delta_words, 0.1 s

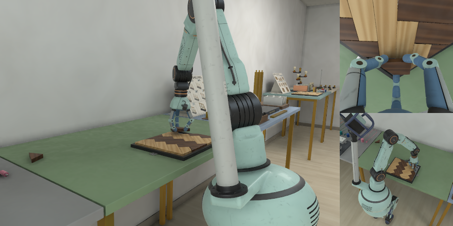R 49 282 1231, -2 100 2, -95 -3 32, 46, tips 0 -29 145, 24 11 145, -33 19 147. Base. Camera 1130, 0 17 99, 100 -2 0

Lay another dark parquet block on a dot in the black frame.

R right 32 down 4 away 14 tipaway 1 cw 2 tipright 1 close 15t500504499i492502498m513492497 B500500500
